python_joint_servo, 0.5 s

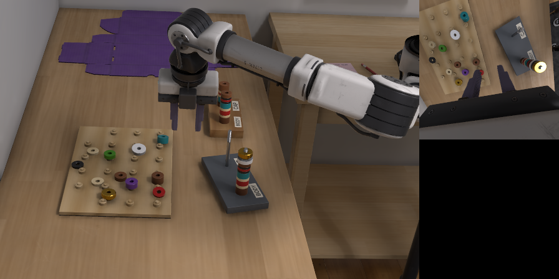R joints -73 109 83 93 59 90 59, 721 156 164, 2 -22 -98, -99 -13 0, 35. Torso joints 580. Base. Camera 570 1344 866, 7 -85 -52, -99 -12 6
arm.servo_j([-1.268, 1.905, 1.442, 1.627, 1.034, 1.565, 1.033])
arm.gripper.move(0.035)
torso.move(0.580)
base.move(0.000, 0.000, 0.000)

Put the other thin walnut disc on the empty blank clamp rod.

arm.servo_j([-1.245, 1.913, 1.493, 1.596, 1.047, 1.420, 0.690])
